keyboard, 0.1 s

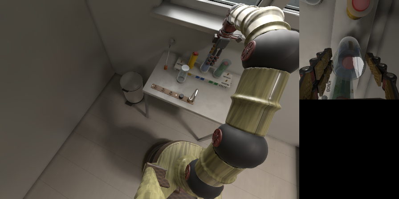R 400 624 595, 0 100 0, 22 0 98, 67. Base. Camera 1504, 0 90 43, 100 0 0

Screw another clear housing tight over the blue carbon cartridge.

> w1 q1
